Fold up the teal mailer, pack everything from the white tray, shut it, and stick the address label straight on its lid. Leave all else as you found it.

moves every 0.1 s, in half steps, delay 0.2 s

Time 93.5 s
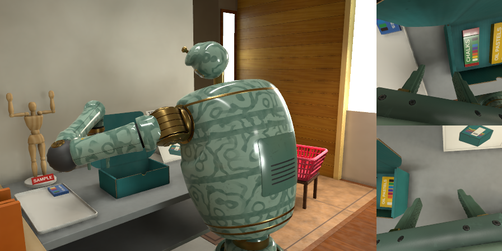C510 R495581605466591526560500580075e574525631 L407591533501600501599499512058e410558462

L393534484499566504540e506532518
L403542530499566504533e501542566
L414546572501566504500e502544610
L424548598501566504500
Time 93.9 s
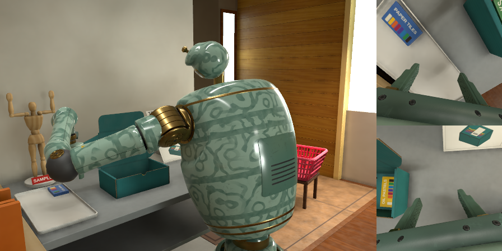C510 R496582605466591526560500580075e574525631 L384597525501600500594499465099e412565465

L428548607501564504500
L449538582499550504500
L479520540499526504500
hold
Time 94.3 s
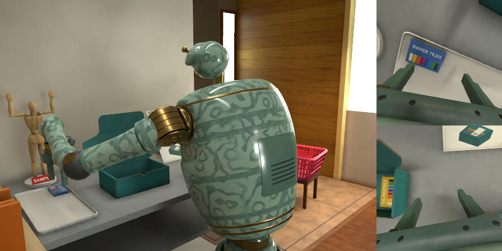C510 R495582605467591526561500580075e574525631 L368607545502600500567499426099e414569495

hold
hold
hold
L501512498
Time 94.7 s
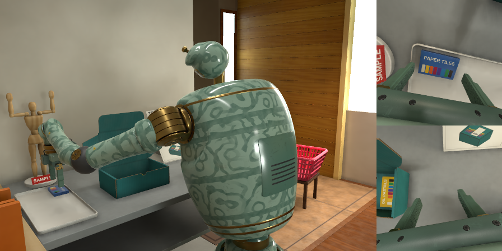C510 R495582605466591526560500580075e574525631 L366608547501600500562499422099e415569497

L501528498
L501538498
L501536498
L502524499
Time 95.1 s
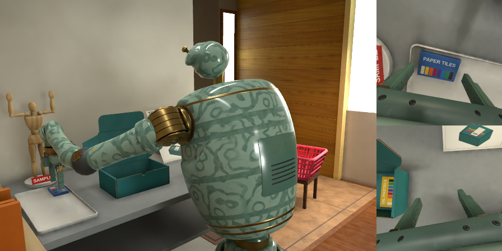C510 R496582605466591526560500580075e574525631 L366611547501600500563500422099e415570497

L502508501499500502482
L500502500
L500502500
hold
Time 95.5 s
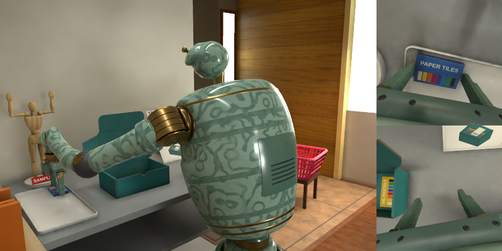C510 R496582605466591526560500580075e574525631 L366617547500600500563500422089e416573496

hold
L510456486500492500500
L521414468500482500500
L540414436502466501500e473474402
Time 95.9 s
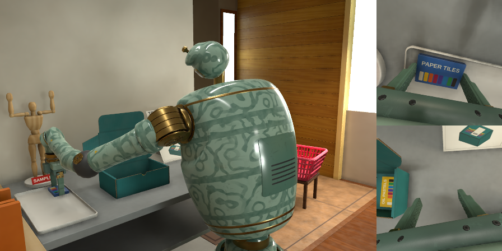C510 R495582605467591526560500580075e574525631 L367614547500600500564500423089e416572495

L559442410501450498500e471462360
L574460395500442494500e483452346
L578464401500440492500e497444363
L586462426500438494500
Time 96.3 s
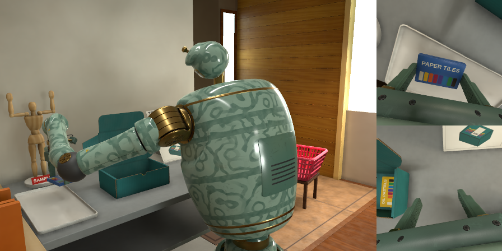C510 R495582605467591526560500580075e574525631 L378600530498600501586503448089e412566469

L596464459497436495500
L604470507497436495500
L608474545499440496500
L608482570501448496500
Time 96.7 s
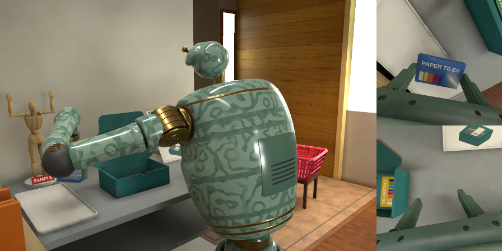C510 R496582605466591526561500580075e574525631 L398593522499600500600501492089e412555453

L603488579501456496500
L599494585501462498500
L599496587501464498500e492504608
L599496587501466498500e501502614
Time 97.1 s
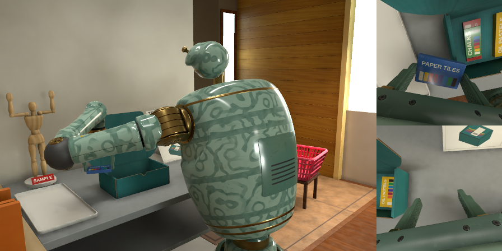C510 R495582605467591526561500580075e574525631 L419591539499600500596501526089e408554470

L598498588501464498500e508496618
L596500590500464500500e518492619
L589508586500468500500e526496611
L567536566502476499500e529522578
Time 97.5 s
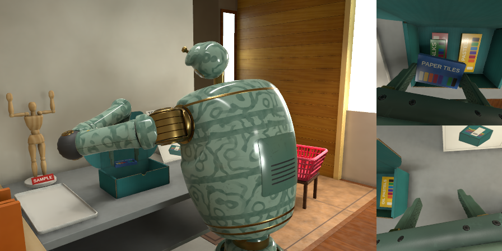C510 R495582605467591526561500580075e574525631 L439591558500600499586501551089e409554495

L541566542502484499500e527552538
L520588520502492499500e527572509
L507592506e523576490
L502570501
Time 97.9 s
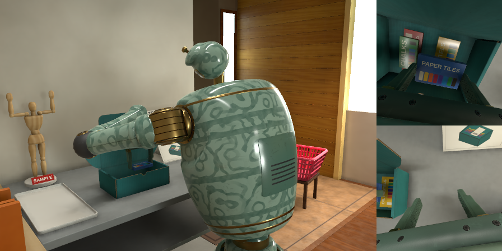C510 R495582605467591526560500580075e574525631 L449601568500600499579500561089e414558506

L500536500
L500512500
hold
hold
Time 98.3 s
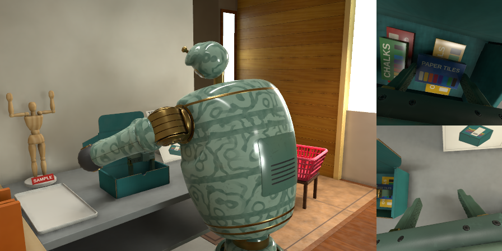C510 R496582605466591526560500580075e574525631 L449613569500600500579500561089e418570505

hold
L501500498500500500512
hold
hold
hold
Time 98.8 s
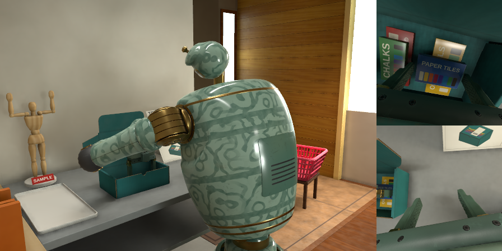C510 R496582605467591526560500580075e574525631 L449613569500600500579500561101e418570505

L500474500
L500432500
L501400498
L503392497e481418516
L501414498e490436514
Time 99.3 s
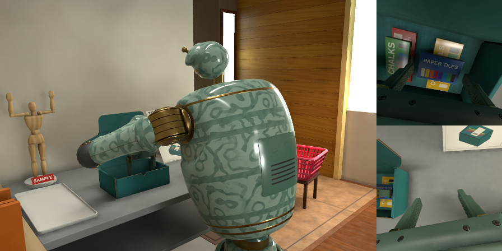C510 R495582605466591526560500580075e574525631 L449604569500600501579500562101e415560506

L501458498
hold
hold
hold
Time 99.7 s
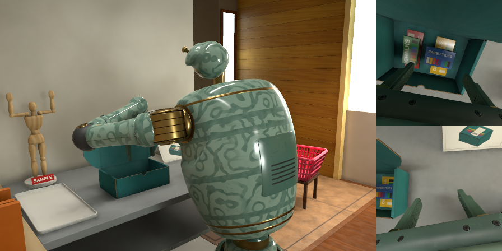C510 R496582605466591526560500580075e574525631 L449590568500600501579500561101e413552508

R500500500 L502500501
Re502500499 Le504500499
Re503498497 L500500500e507498496
R502500499e505494495 L500500500e510498492
Re504492493 Le513496491
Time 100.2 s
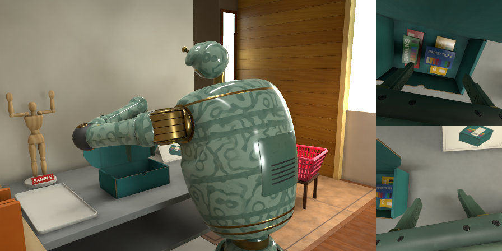C510 R495582606466591526560500580075e574525631 L449590569500600500579500561101e414552508

Re505488491 Le518494488
Re505486489 Le520494487
R501500498e505486489 Le520492487
Re505486489 Le520490487
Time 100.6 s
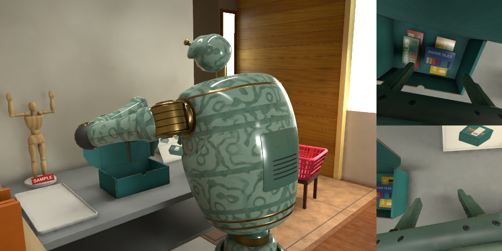C510 R496582606467591526560500580075e575522629 L449590569500600500579500561101e417550505

Re505486489 Le520490487
R501498498e505486489 Le520490489
Re505486489 L500498500e517490490
Re505488491 L500496500e515490492
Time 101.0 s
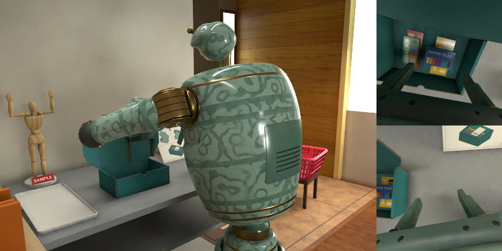C510 R496582605467591526560500580075e576519627 L449590569500600500579500561101e422548503

R502498501e504490493 Le510492492
Re503492495
R500496500
R500496500
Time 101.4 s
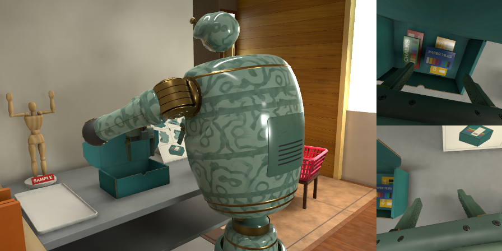C510 R496582605467591526560500580075e577517625 L449590569500600500579500561101e425546502

hold
hold
hold
R485492502506496510500 L457488474514506508474
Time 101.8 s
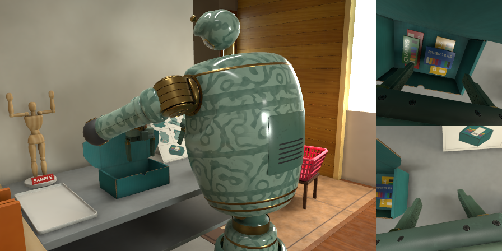C510 R496582605467591526560500580075e577517625 L449590569500600500579500561101e425546501

R469488506511494520500 L415480448527514514500
R464484505517492523500 L395476435533516515500
R463486507517492523500 L397478437533516517500e483512363
R466488512515492523500 L398478442532516519500
